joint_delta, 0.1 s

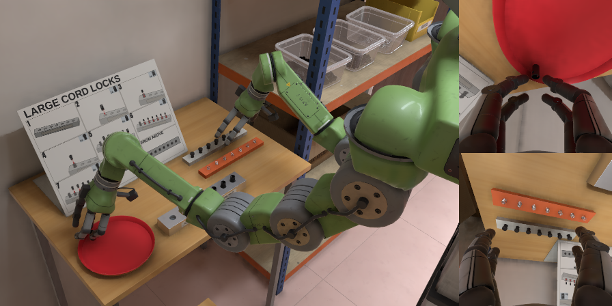R joints -1 -2 47 79 136 127 43, 592 -187 105, 39 2 -92, -6 100 0, 126, tips 18 -74 147, 18 74 147, -18 74 147, -18 -74 147. L joints 5 36 5 66 124 109 104, 681 335 47, 25 38 -89, -84 54 0, 21, tips 18 18 146, 18 -19 147, -18 -19 146, -18 19 146. Torso joints 671. Base. Camera -24 780 943, 42 -64 -64, -81 -58 4

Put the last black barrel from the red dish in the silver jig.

L500498495498506487510499i500500500m500500500r500500500 B500500500
